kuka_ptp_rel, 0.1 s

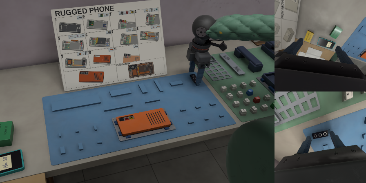R joints 114 58 -123 100 -80 76 -38, 781 -425 792, -1 0 -100, -97 26 1, 64. L joints 109 59 -94 96 -79 101 -143, 784 423 998, 0 0 -100, 0 -100 0, 110. Torso joints 465. Camera 34 266 1506, 67 -38 -64, -47 -88 4

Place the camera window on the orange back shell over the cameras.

R: PTP_REL {A1 -0.27, A2 -0.01, A3 -0.03, A4 -0.03, A5 -0.16, A6 -0.24, A7 0.01}
